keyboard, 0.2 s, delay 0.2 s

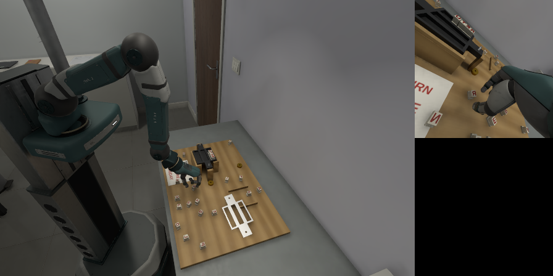R -64 713 582, 1 100 -6, 100 0 2, 18, tips 15 24 124, 15 70 126, 6 44 74. Base. Camera 773, 0 61 79, 100 -1 0

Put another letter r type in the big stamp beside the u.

> a1 w6 k6 q8 l2 x4 index 0 2 0 middle 0 0 2
